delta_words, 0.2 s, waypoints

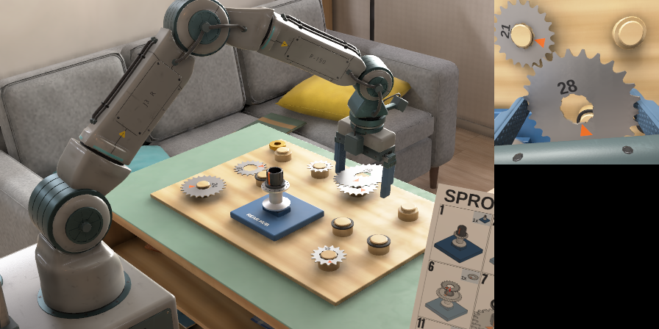R 185 751 1427, -6 99 9, 66 11 -74, 109. Base. Camera 850, -3 44 90, 100 6 0

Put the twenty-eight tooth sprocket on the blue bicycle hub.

R left 65 up 26 away 4 tipaway 3 cw 7 tipleft 3 close 9 B500500500
